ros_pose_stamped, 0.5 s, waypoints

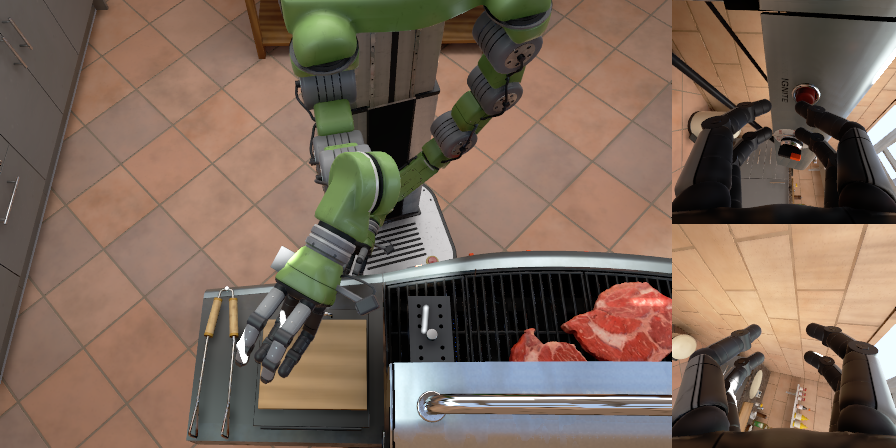R 685 -412 1592, 66 -68 -31, 22 -22 95, 49, tips 19 -33 146, 18 33 147, -18 32 146, -18 -33 146. L 323 -233 796, 82 -58 0, 0 0 100, 25, tips 18 19 146, 18 -22 147, -18 -22 146, -18 21 147. Base. Camera 868 -336 2318, -42 7 -90, 25 97 -4
right_pose: {position: {x: 0.6851, y: -0.4117, z: 1.5921}, orientation: {x: 0.749, y: 0.305, z: 0.221, w: 0.545}}
right_gripper: {position: 0.0493}
right_thumb: {thumb_x: 0.0187, thumb_y: -0.0325, thumb_z: 0.1464}
right_index: {index_x: 0.0184, index_y: 0.0328, index_z: 0.1465}
right_middle: {middle_x: -0.0184, middle_y: 0.0323, middle_z: 0.1461}
right_ring: {ring_x: -0.0184, ring_y: -0.0329, ring_z: 0.1464}
left_pose: {position: {x: 0.3230, y: -0.2327, z: 0.7960}, orientation: {x: 0.627, y: 0.324, z: 0.326, w: 0.629}}
left_gripper: {position: 0.0252}
left_thumb: {thumb_x: 0.0179, thumb_y: 0.0193, thumb_z: 0.1458}
left_index: {index_x: 0.0184, index_y: -0.0220, index_z: 0.1466}
left_middle: {middle_x: -0.0184, middle_y: -0.0217, middle_z: 0.1462}
left_ring: {ring_x: -0.0184, ring_y: 0.0215, ring_z: 0.1466}
base: {forward: 0.0000, left: 0.0000, turn_left: 0.000}

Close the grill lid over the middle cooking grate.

right_pose: {position: {x: 0.6872, y: -0.4121, z: 1.5909}, orientation: {x: 0.750, y: 0.305, z: 0.220, w: 0.545}}
right_gripper: {position: 0.0494}
right_thumb: {thumb_x: 0.0187, thumb_y: -0.0335, thumb_z: 0.1465}
right_index: {index_x: 0.0184, index_y: 0.0330, index_z: 0.1460}
right_middle: {middle_x: -0.0184, middle_y: 0.0325, middle_z: 0.1461}
right_ring: {ring_x: -0.0184, ring_y: -0.0329, ring_z: 0.1463}
left_pose: {position: {x: 0.2743, y: -0.1971, z: 0.7722}, orientation: {x: 0.619, y: 0.345, z: 0.341, w: 0.618}}
left_gripper: {position: 0.0289}
left_thumb: {thumb_x: 0.0188, thumb_y: 0.0225, thumb_z: 0.1462}
left_index: {index_x: 0.0184, index_y: -0.0216, index_z: 0.1467}
left_middle: {middle_x: -0.0184, middle_y: -0.0213, middle_z: 0.1461}
left_ring: {ring_x: -0.0184, ring_y: 0.0210, ring_z: 0.1460}
base: {forward: 0.0005, left: -0.0001, turn_left: 0.001}
